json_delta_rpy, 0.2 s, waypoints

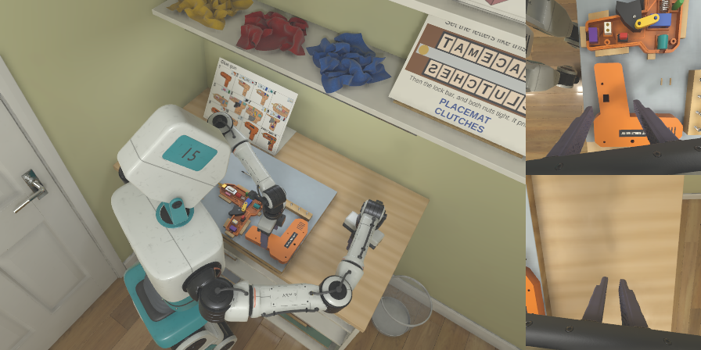R 590 -271 87, -1 0 -100, 18 -98 0, 22. L 373 -52 80, 0 1 -100, 89 46 0, 77. Base. Camera -85 -565 1342, 38 48 -79, 82 -58 4

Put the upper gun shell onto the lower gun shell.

{"right": {"position": {"x": 0.1, "y": 0.0, "z": -0.1}}, "left": {"position": {"x": 1.3, "y": 0.6, "z": -13.6}, "rotation": {"roll": -0.1, "pitch": -0.1, "yaw": 0.2}}}
